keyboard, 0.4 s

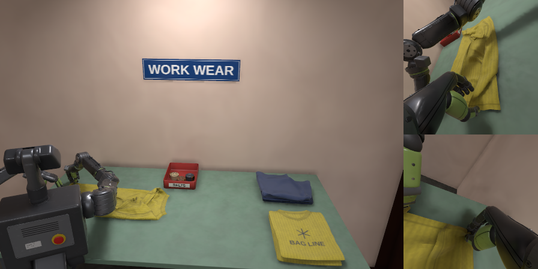R -792 966 1578, -1 100 1, -87 -1 49, 0, tips 14 36 124, 21 50 125, 6 49 125, -13 47 122, -28 49 109. L -828 918 1395, 0 100 -3, -94 -1 -34, 37, tips 15 -21 125, 21 -72 125, 4 -73 125, -13 -73 121, -28 -75 109. Base. Camera 994, 0 37 93, 100 0 0

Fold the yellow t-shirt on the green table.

L> a1 f5 s15 i1 e3
